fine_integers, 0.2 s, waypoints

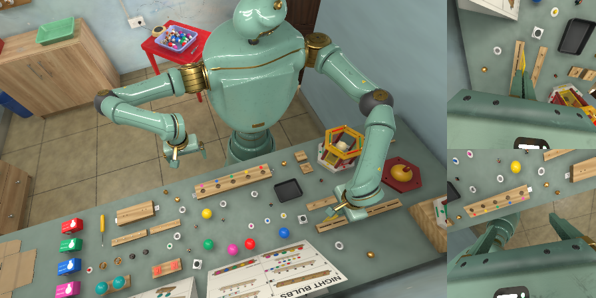R 338 -320 309, -1 1 -100, 0 -100 -1, 110. L 615 165 196, 1 0 -100, -100 -3 -1, 2. Base. Camera 767 -185 1042, -51 0 -86, 19 98 -11
33760,-32038,30890,-31355,-33,160,11000,61488,16514,19638,-22519,21766,-108,181,0,0,0

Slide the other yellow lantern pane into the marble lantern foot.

33703,-31963,30891,-31416,-6,17,11000,57997,18936,22623,-21390,22930,-64,0,12,-68,2
